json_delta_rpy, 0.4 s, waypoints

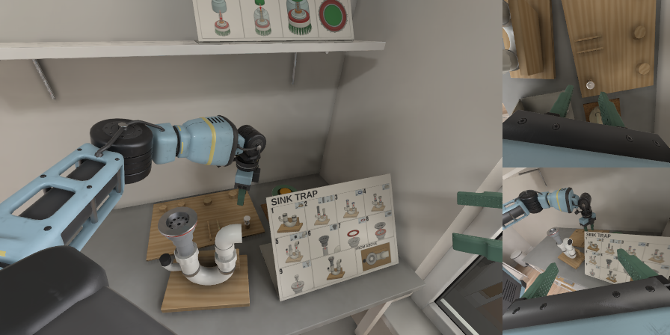R 443 -138 422, 23 89 -40, 96 -27 -4, 110. L 579 311 182, -5 12 -99, 94 35 -1, 48. Base. Camera 116 40 645, 75 38 -55, 45 -89 0

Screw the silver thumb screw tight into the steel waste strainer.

{"right": {"position": {"x": -0.2, "y": 0.0, "z": 0.1}, "rotation": {"roll": 0.1, "pitch": 0.0, "yaw": 0.0}}, "left": {"position": {"x": 23.2, "y": -3.3, "z": -83.4}, "rotation": {"roll": -6.6, "pitch": -2.8, "yaw": 13.4}}, "base": {"forward": -0.1, "left": 0.1, "turn_left": 0.0}}
